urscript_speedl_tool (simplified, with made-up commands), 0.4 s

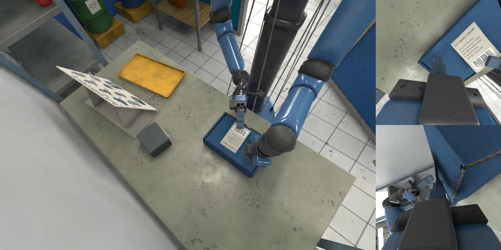R 135 716 320, -10 21 -97, 17 97 19, 0. L 146 699 177, -19 98 3, 8 -1 100, 0. Base. Camera 820, -11 90 43, 99 13 0

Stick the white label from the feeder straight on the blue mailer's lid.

right: speedl(in_tool([0.001, 0.016, 0.001, 0.00, 0.00, 0.00]), a=5)
right: rq_move(255)
left: speedl(in_tool([0.133, 0.117, 0.042, 0.00, 0.00, 0.00]), a=5)
left: rq_move(255)
set_base([0.000, 0.000, 0.000])
